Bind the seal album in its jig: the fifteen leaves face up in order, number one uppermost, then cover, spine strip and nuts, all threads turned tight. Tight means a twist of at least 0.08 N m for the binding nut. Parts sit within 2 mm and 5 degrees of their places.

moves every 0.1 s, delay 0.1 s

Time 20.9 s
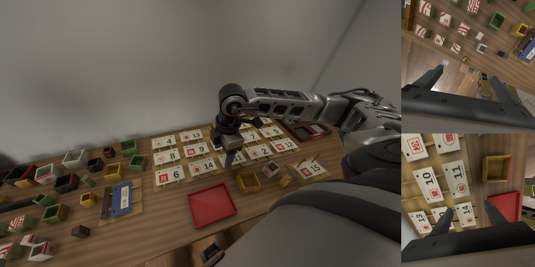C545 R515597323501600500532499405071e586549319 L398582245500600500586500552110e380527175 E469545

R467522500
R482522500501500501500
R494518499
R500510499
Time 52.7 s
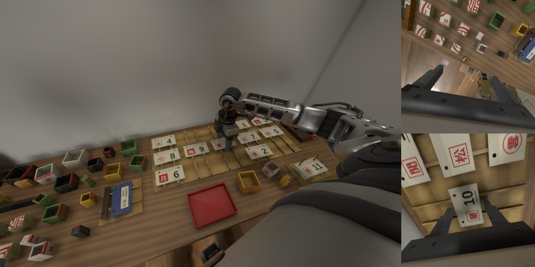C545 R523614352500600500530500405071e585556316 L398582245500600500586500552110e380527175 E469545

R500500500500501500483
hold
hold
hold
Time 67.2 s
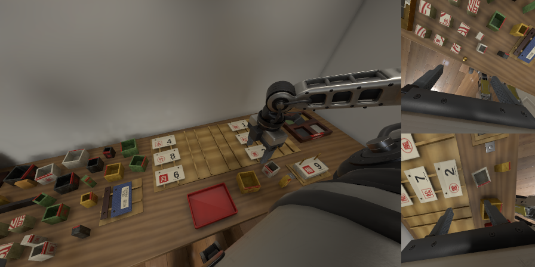C545 R544597327500600500532499405071e609519298 L398583245500600500586500551110e380527175 E469545

R443500506
R443500505
R443500505e445546530
R443501505e443532527
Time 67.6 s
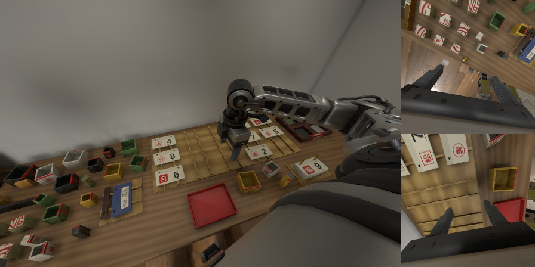C545 R520597330500600499531499405071e593549313 L398583245500600500586500552110e380527175 E469545

R443500505e445515526
R444500505e447502524
R444500505e448495521
R444501505e448495516
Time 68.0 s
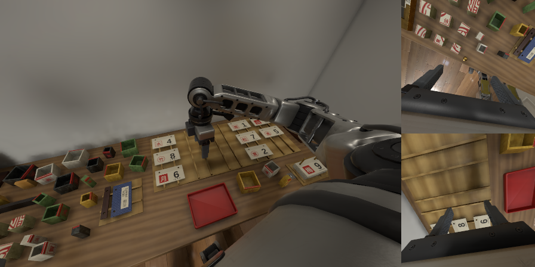C545 R496597332501600499532499405071e569557324 L398582245500600500586500552110e380527175 E469545

R444502506501501501500e447498510
R445504506
R452513504
R463521503
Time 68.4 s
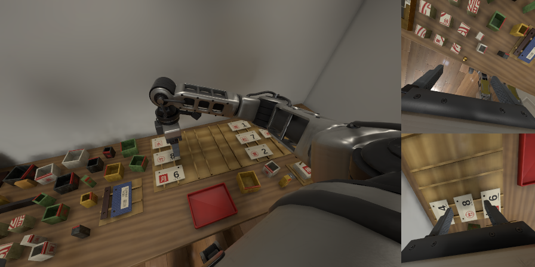C545 R472599334500600500531500405071e546556329 L398582245500600500586500552110e380527175 E469545

R479524502
R493520501
R500512500
hold
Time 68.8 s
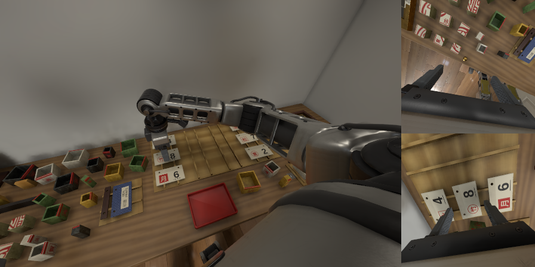C545 R465607335500600500531500405071e536559327 L398582245500600500586500551110e380527175 E469545

hold
hold
R500510500500499500500
R500518499
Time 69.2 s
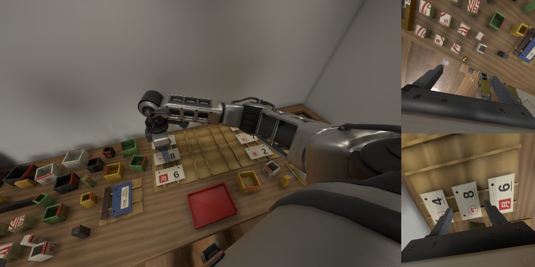C545 R465608335500600500531500405071e536559327 L398582245500600500586500552110e380527175 E469545

R500518499
R500512500
R500506500
hold
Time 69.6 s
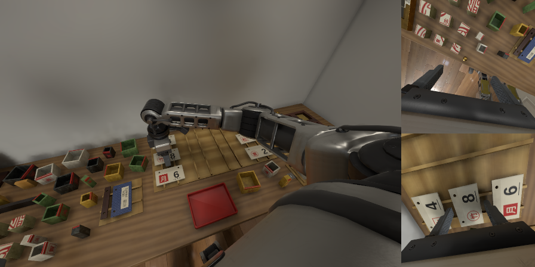C545 R465615335500600500532500405071e536561326 L398582245500600500586500552110e380527175 E469545

hold
R500500500500500500483
hold
hold
hold
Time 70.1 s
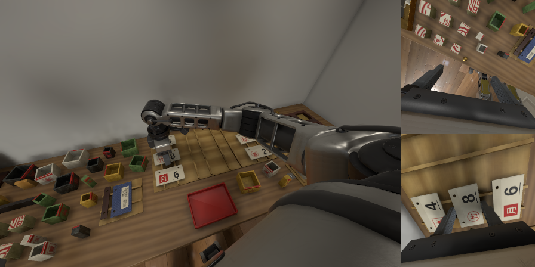C545 R465615335500600500532500405057e537562326 L398582245500600500586500552110e380527175 E469545

R500493500
R500482500
R505469500
R515460499
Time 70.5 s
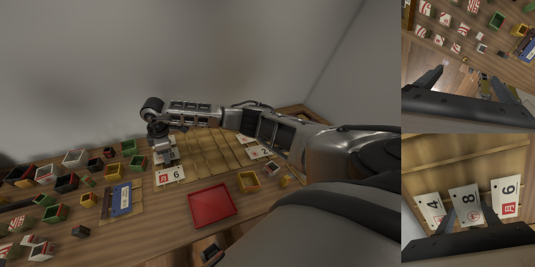C545 R465611335500600500532500405057e537560327 L398582245500600500586500552110e380527175 E469545

R529464497
R543479496
R552492495
R556498495
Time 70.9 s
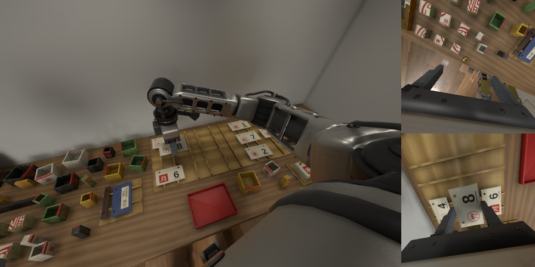C545 R476598334500600501532501405057e548555329 L398583245500600500586500551110e381527175 E469545

R556501494
R555501494
R555501494
R555500494
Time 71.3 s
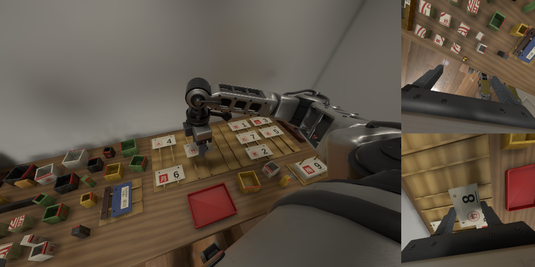C545 R500597331500600501532501405057e571552325 L398582245500600500586500552110e380527175 E469545

R555500495
R555500495
R555500495
R555500494
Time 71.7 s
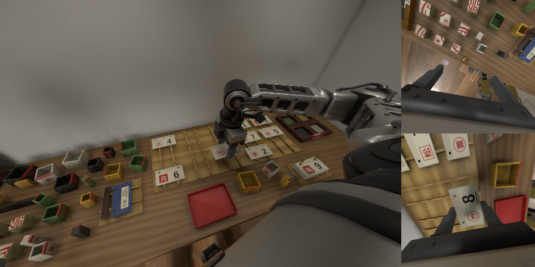C545 R523597329500600501532501405057e594542314 L398582245500600500586500552110e380527175 E469545

R555500494
R556500495
R556500495
R556500495
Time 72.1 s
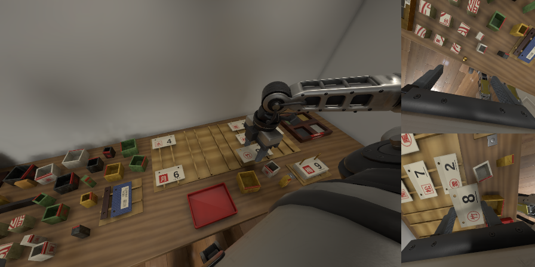C545 R547597327500600500532500405057e610521297 L398582245500600500586500552110e380527175 E469545

R555500495
R555499495
R556499495e501476466
R556500495
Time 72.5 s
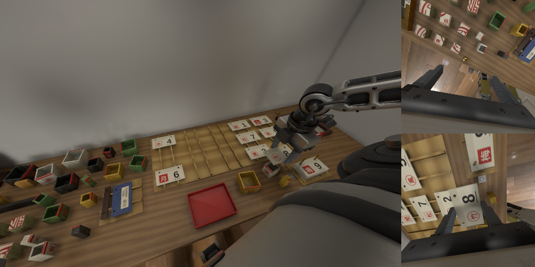C545 R570597324500600500532501405057e613503280 L398582245500600500586500552110e380527175 E469545

R553501495
R549502495
R539504496
R526507497
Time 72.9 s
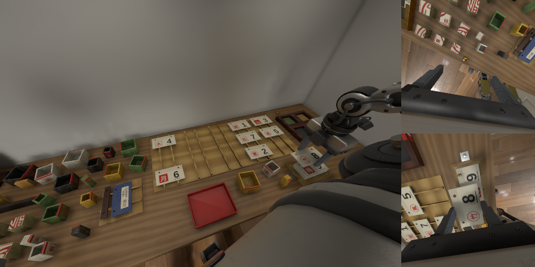C545 R593598322500600501531501405057e613497269 L398582245500600500586500551110e380527175 E469545

R513506499
R504503499
R501501500
hold
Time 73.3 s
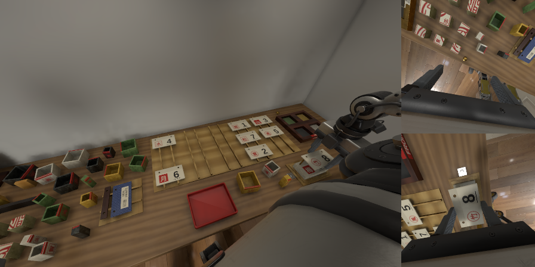C545 R600600321500600500532500405057e613497268 L398582245500600500586500552110e380527175 E469545

hold
R500501500
R499503500
R500506500500501500500
R500507500
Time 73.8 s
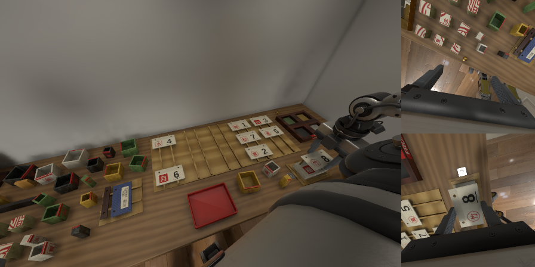C545 R600601321500600500532500405057e613497269 L398582245500600500586500552110e380527175 E469545

R500505500
hold
hold
hold
R500508500
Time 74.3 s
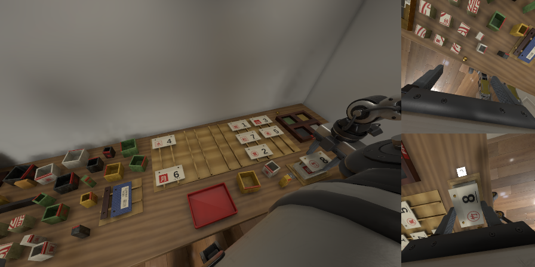C545 R600603321500600500531500405057e613498270 L398582245500600500586500552110e380527175 E469545

R500516500
R500518500
R500513500
R500508499
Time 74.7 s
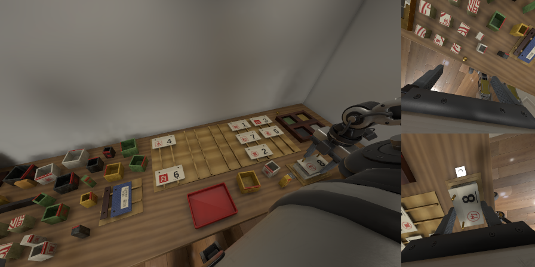C545 R600608321500600500531500405057e613500273 L398582245500600500586500552110e380527175 E469545

R500504500500500500514
hold
R500500500
hold
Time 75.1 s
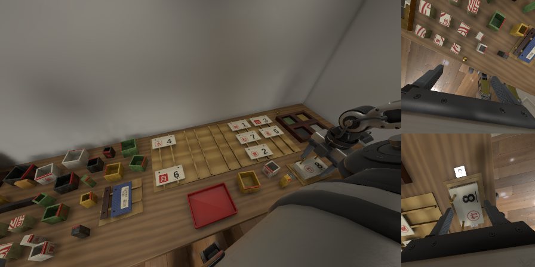C545 R600610321500600500531500405071e614501274 L398582245500600500586500552110e380527175 E469545

R500498500
R500488500
R498477502e500493486
R488471509
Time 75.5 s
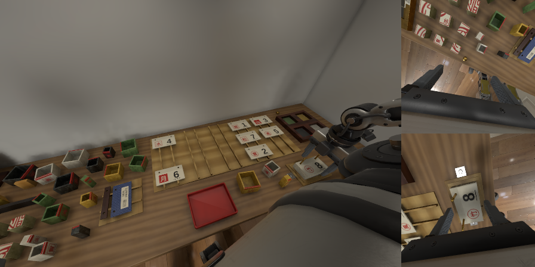C545 R600607321500600500531500405071e613500273 L398582245500600500586500552110e380527175 E469545

R477472519
R467483528
R461494533
R458500536
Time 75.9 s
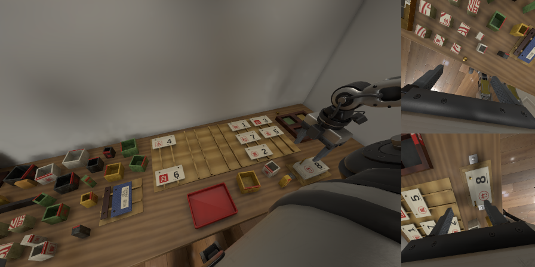C545 R590597330500600500531500405071e613500274 L398583245500600500586500552110e381527175 E469545

R457500536
R458500535500501500500
R458500535
R458502535
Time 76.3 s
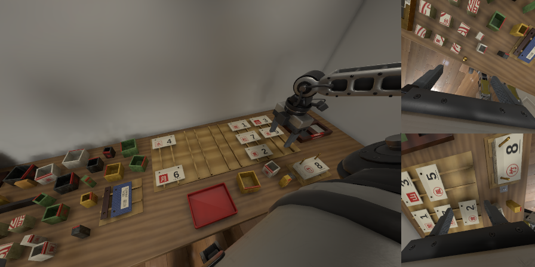C545 R572597345500600500530500405071e612513290 L398583245500600500586500551110e380527175 E469545

R459506535
R465514530
R472521523
R484522512
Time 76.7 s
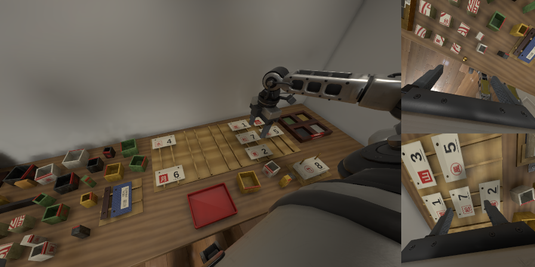C545 R556601359500600499530499405071e604531305 L398583245500600500586500551110e381527175 E469545

R495519504
R501511500
R500504500
hold
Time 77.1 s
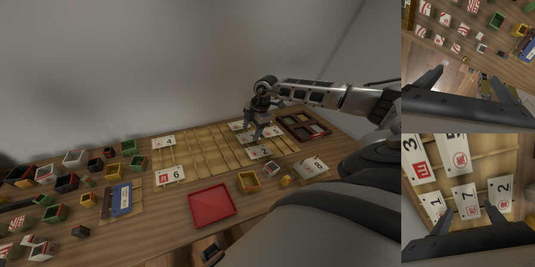C545 R553608361500600500530500405071e600538309 L398583245500600500586500552110e380527175 E469545

hold
R499509501
R498518501
R498518501
R500512500
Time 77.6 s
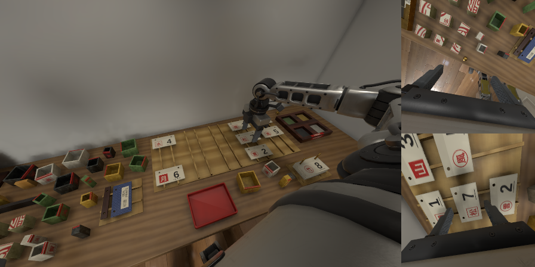C545 R552612361500600500530500405071e600539310 L398583245500600500586500552110e380527175 E469545

R500506500
R500502500
hold
R500499500500500500483
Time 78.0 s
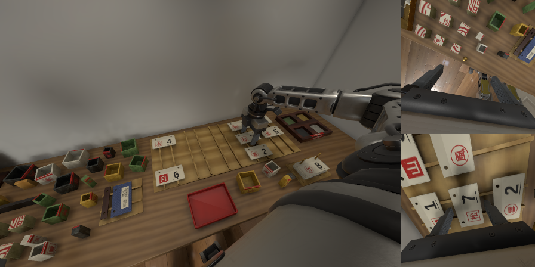C545 R552615361500600500530500405071e599541310 L398583245500600500586500552110e380527175 E469545

hold
hold
hold
R500498500
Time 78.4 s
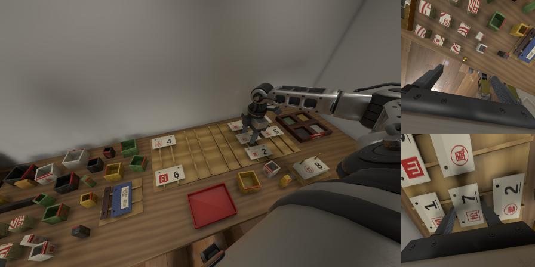C545 R552615361500600500530500405057e599541310 L398583245500600500586500552110e380527175 E469545

R500489500
R501477499
R507465494
R515460487
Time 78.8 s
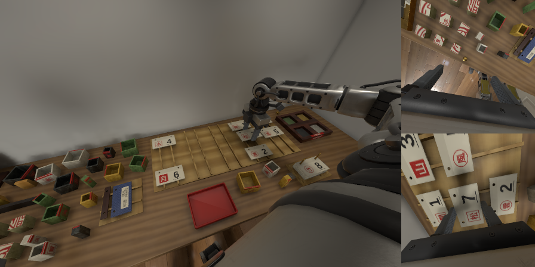C545 R553608361500600500530500405057e600539309 L398583245500600500586500552110e380527175 E469545

R527470478
R536485470
R541495466e520457463
R541498466
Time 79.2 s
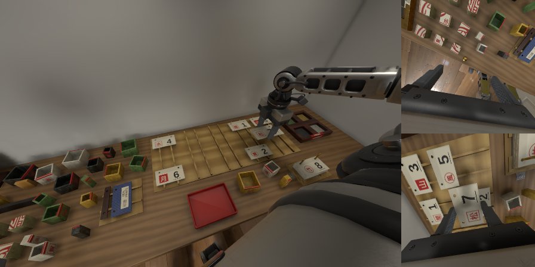C545 R565597351500600500530500405057e608523300 L398583245500600500586500552110e380527175 E469545

R541500466
R542501465499499500500
R541500465
R541500466
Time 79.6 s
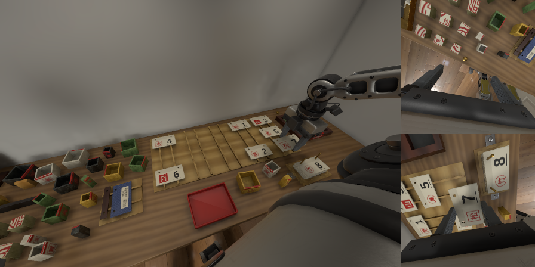C545 R583597336500600500531500405057e613507284 L398582245500600500586500552110e380527175 E469545

R538501469
R533503472
R524506480
R515507488
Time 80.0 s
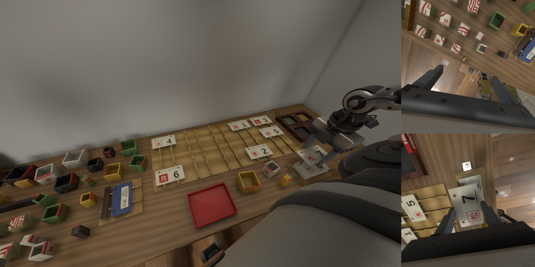C545 R598598323500600500531500405057e612497271 L398582245500600500586500552110e380527175 E469545

R507505495500500499500
hold
hold
hold
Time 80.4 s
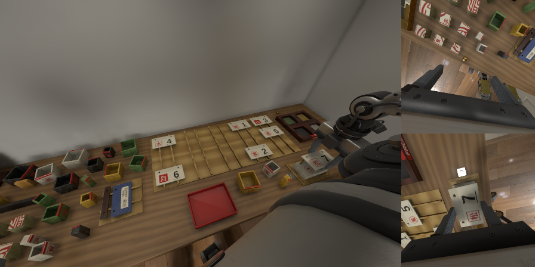C545 R600600321500600500531500405057e612496269 L398582245500600500586500552110e380527175 E469545

R499502500
R499503500
R500505500
R500507500e503506501
R500505500e502505501
